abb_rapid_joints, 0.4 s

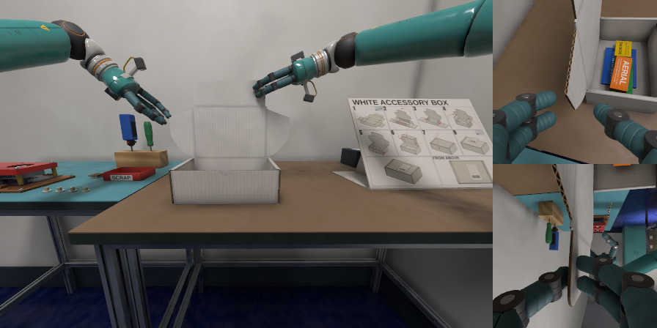R joints 106 53 -58 59 -39 59 24, 690 -40 1073, 18 92 -35, -98 16 -7, 2, tips 0 -10 146, 12 9 147, -12 9 147. L joints 87 58 -20 64 -83 89 -152, 672 240 996, 26 -66 -70, -97 -19 -17, 36, tips 0 27 146, 12 -26 146, -12 -26 146. Torso joints 389. Base. Head 0 12. Camera 189 0 967, 98 0 -21, 0 -100 0
T_ROB_R: MoveAbsJ [106.2,53.5,-58.5,59.4,-38.7,58.9,24.0], vmax, fine, tool0;
T_ROB_R: g_MoveTo 1.9;
T_ROB_R: Set_thumb [0.0,-10.2,145.6];
T_ROB_R: Set_index [11.5,8.8,147.3];
T_ROB_R: Set_middle [-11.5,8.7,146.9];
T_ROB_L: MoveAbsJ [86.6,57.9,-20.0,63.7,-83.3,88.6,-152.2], vmax, fine, tool0;
T_ROB_L: g_MoveTo 36.4;
T_ROB_L: Set_thumb [0.0,27.3,145.5];
T_ROB_L: Set_index [11.5,-26.3,146.4];
T_ROB_L: Set_middle [-11.5,-26.0,146.3];
Set_torso [388.9];
Set_base [0.0,0.0,0.0];
Set_head [-0.1,12.1];

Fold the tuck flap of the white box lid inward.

T_ROB_R: MoveAbsJ [105.5,54.3,-57.9,61.4,-39.5,57.6,22.0], vmax, fine, tool0;
T_ROB_R: g_MoveTo 0.0;
T_ROB_R: Set_thumb [0.0,7.2,136.3];
T_ROB_R: Set_index [11.5,-5.9,139.9];
T_ROB_R: Set_middle [-11.5,-4.4,140.4];
T_ROB_L: MoveAbsJ [86.6,57.9,-20.0,63.8,-83.3,88.6,-152.1], vmax, fine, tool0;
T_ROB_L: g_MoveTo 36.5;
T_ROB_L: Set_thumb [0.0,27.4,145.5];
T_ROB_L: Set_index [11.5,-26.4,146.4];
T_ROB_L: Set_middle [-11.5,-26.1,146.2];
Set_head [-0.2,12.3];
